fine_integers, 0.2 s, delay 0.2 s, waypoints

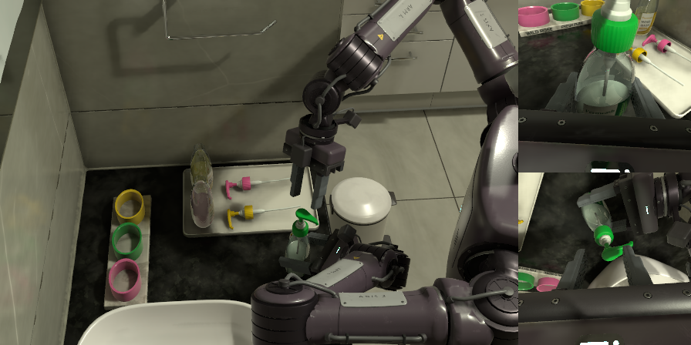R 417 -6 1033, 0 35 -94, -87 46 17, 44. L 427 18 890, 93 -17 -34, -18 -98 -1, 62. Base. Camera 225 827 2014, 22 -64 -73, -94 -33 0
41711,-611,103343,-14793,25223,4608,4448,42728,1755,88985,24804,-2302,17450,6212,0,0,0

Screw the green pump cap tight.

41716,628,103354,-24276,17250,1647,4447,42668,1707,89018,24785,-2288,17490,5316,-16,-16,2
